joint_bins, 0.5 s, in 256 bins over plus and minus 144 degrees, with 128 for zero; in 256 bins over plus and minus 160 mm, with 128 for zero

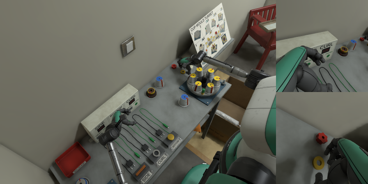R joints 31 52 -23 71 42 -54 23, 567 -498 20, 0 0 -100, 94 -34 0, 30, tips 16 16 107, 16 78 107, 6 44 74, -10 40 66, -21 39 60. L joints 49 38 -42 86 88 -57 17, 555 71 163, -25 -66 -71, -94 35 0, 54, tips 15 -12 125, 24 -81 126, 7 -81 125, -10 -40 66, -22 -39 59. Torso joints 323. Base. Camera 145 384 1000, 45 -43 -78, -77 -63 -10

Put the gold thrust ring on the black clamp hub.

129 126 127 123 127 131 126 80 128 128 128 128 128 128 128 128 128 128 128 128 128 128 128 128 128 128 128 128 128 128 144 128 128 128 128 128 128 128 128 128 128 128 128 128 128 128 128 128 128 128
